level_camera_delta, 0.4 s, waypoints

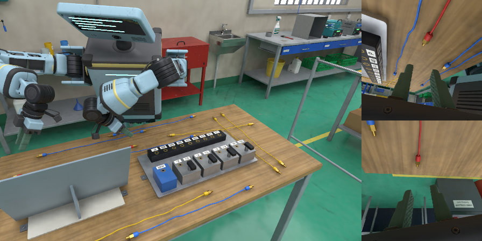R -566 545 674, -41 86 -31, 70 8 -71, 29. L -212 598 852, 52 76 39, -60 0 80, 29. Base. Camera 696, 2 52 85, 100 -4 0

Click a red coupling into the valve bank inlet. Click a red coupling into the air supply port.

R468586483483528510496 L498538501500499500500 B500500500
